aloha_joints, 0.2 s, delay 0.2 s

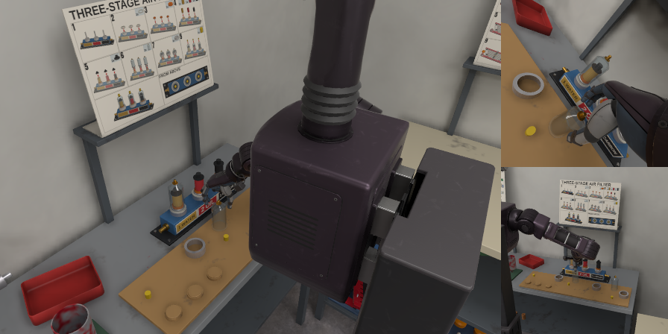R joints 19 64 -53 100 36 -34 34, 437 -289 106, 0 0 -100, 97 23 0, 56, tips 12 5 105, 20 74 105, 6 73 105, -8 34 55, -18 33 50. Torso joints 851. Base. Camera -91 410 852, 42 -70 -58, -85 -53 2
[0.336, 1.119, -0.918, 1.753, 0.634, -0.586, 0.599, 0.70, 0.012, 0.005, 0.105, 0.020, 0.074, 0.105, 0.006, 0.073, 0.105, -0.008, 0.034, 0.055, -0.018, 0.033, 0.050, 0.851, 0.000, 0.000, 0.000]

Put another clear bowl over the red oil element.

[0.318, 1.071, -0.927, 1.678, 0.606, -0.541, 0.585, 0.54, 0.013, 0.011, 0.105, 0.020, 0.065, 0.105, 0.006, 0.065, 0.105, -0.008, 0.034, 0.055, -0.017, 0.033, 0.050, 0.851, 0.000, 0.000, 0.000]
